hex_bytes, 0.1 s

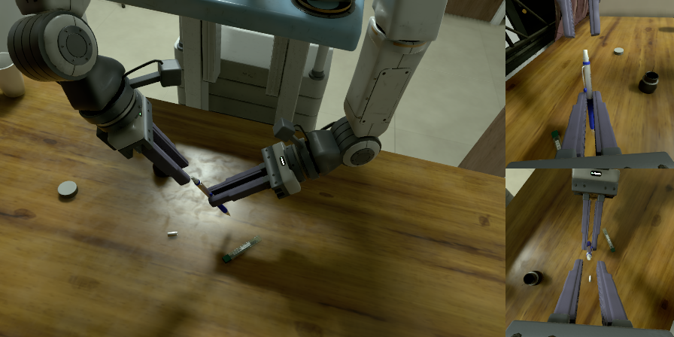R -68 466 370, 47 88 8, 19 -1 -98, 20. L -14 545 382, -88 45 -17, -19 0 98, 9. Camera 1386, 7 77 63, 100 -9 0

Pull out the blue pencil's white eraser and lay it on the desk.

8017FE856800800800BFD800800800800800800FFF
